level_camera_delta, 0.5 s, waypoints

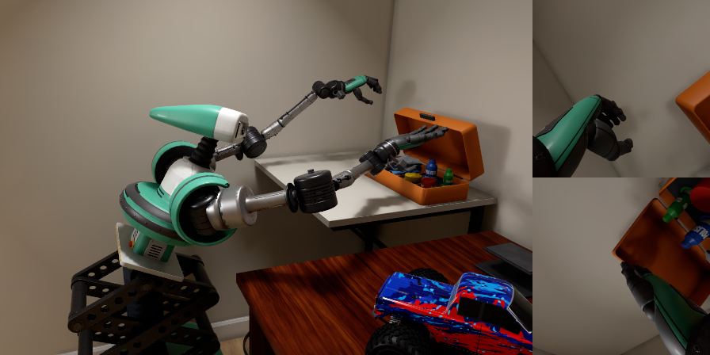R 482 222 1344, 32 -94 14, 87 34 36, 31, tips 56 103 74, 27 143 97, 4 155 99, -18 145 97, -40 123 85. L 423 226 1745, 77 58 28, -57 81 -11, 35, tips 15 -22 124, 22 -72 125, 4 -72 125, -13 -72 122, -28 -74 109. Base. Camera 498, 0 31 95, 100 -1 0

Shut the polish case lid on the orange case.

R490500497501500498484t500500500i500501499m499488512r500500500 L499499500500500500499i500500500m500500500r500500500l500500500 B500500500
